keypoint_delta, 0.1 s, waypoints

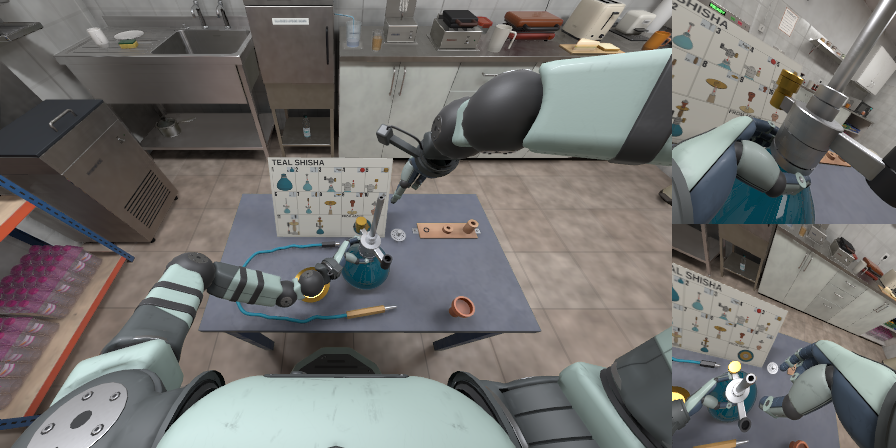R 130 346 324, -32 94 -11, 43 25 87, 27, tips 12 12 104, 13 67 105, 5 37 62, -8 34 55. L 98 612 326, 97 22 8, 9 0 -100, 50, tips 13 -10 104, 19 -70 105, 4 -75 105, -11 -84 102. Base. Head 0 55. Camera 1459, 0 82 57, 100 0 0

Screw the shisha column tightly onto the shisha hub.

R508505505493494487489499498t500500500i500500500m500500500r500500500 L499499502499503513502502484t498472494i499515498m500509499r499506501 B500500500
